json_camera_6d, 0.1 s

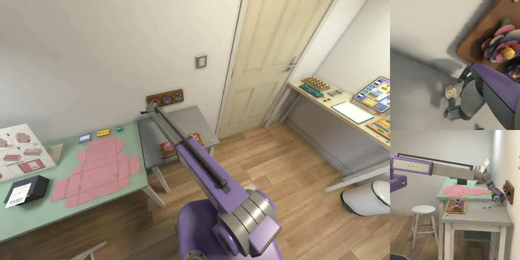R -315 -107 1119, 0 64 77, -3 -77 64, 21, tips 16 20 105, 16 76 105, 7 36 86, -8 31 78, -18 32 70. Base. Camera 816, 0 -64 -77
{"arm": {"position": [-0.315, -0.107, 1.119], "rotation": [-1.000, 0.025, -0.018, -0.031, -0.771, 0.636], "gripper": 0.021, "thumb": [0.016, 0.020, 0.105], "index": [0.016, 0.076, 0.105], "middle": [0.007, 0.036, 0.086], "ring": [-0.008, 0.031, 0.078], "little": [-0.018, 0.032, 0.070]}, "base": [0.000, 0.000, 0.000]}

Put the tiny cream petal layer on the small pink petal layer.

{"arm": {"position": [-0.315, -0.101, 1.124], "rotation": [-1.000, 0.025, -0.018, -0.031, -0.771, 0.636], "gripper": 0.022, "thumb": [0.016, 0.019, 0.105], "index": [0.016, 0.076, 0.105], "middle": [0.007, 0.037, 0.086], "ring": [-0.008, 0.031, 0.077], "little": [-0.018, 0.033, 0.071]}, "base": [0.000, 0.000, 0.000]}
